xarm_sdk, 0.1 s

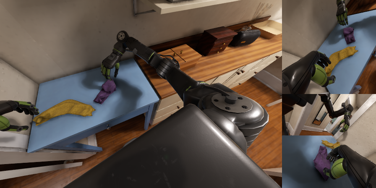R 518 -101 209, -9 26 -96, -34 90 27, 28, tips 15 25 124, 21 68 125, 4 68 125, -12 69 122, -28 71 109. L 403 266 285, 0 1 -100, -84 54 0, 41, tips 15 -19 124, 21 -75 125, 4 -74 125, -13 -75 122, -28 -77 109. Base. Camera 81 -37 640, 46 -29 -84, -53 -85 0
right.set_servo_cartesian([518.5, -101.4, 208.9, 164.2, 0.2, -159.5])
right.set_gripper_position(248)
right.move_thumb(14.6, 25.2, 124.5)
right.move_index(21.1, 67.9, 124.9)
right.move_middle(3.8, 68.4, 125.0)
right.move_ring(-12.4, 68.5, 121.9)
right.move_little(-27.8, 70.8, 108.9)
left.set_servo_cartesian([402.7, 266.4, 285.0, 179.8, 0.3, -122.5])
left.set_gripper_position(361)
left.move_thumb(15.1, -18.8, 124.3)
left.move_index(21.2, -74.8, 124.9)
left.move_middle(4.4, -74.2, 125.5)
left.move_ring(-12.8, -75.0, 122.0)
left.move_little(-28.0, -76.7, 109.4)
base.move(0.0, 0.0, 0.0)

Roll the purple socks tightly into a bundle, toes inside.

right.set_servo_cartesian([519.1, -100.8, 205.1, 162.4, 0.0, -160.1])
right.set_gripper_position(268)
right.move_thumb(14.6, 22.2, 124.5)
right.move_index(21.1, 71.4, 124.9)
right.move_middle(3.8, 71.3, 124.9)
right.move_ring(-12.4, 71.6, 121.9)
right.move_little(-27.8, 73.8, 108.9)
left.set_servo_cartesian([402.6, 266.6, 285.0, 179.9, 0.4, -122.5])
left.move_thumb(14.9, -18.1, 124.1)
left.move_index(20.8, -74.7, 124.8)
left.move_middle(4.6, -74.4, 125.4)
left.move_ring(-12.7, -75.1, 121.9)
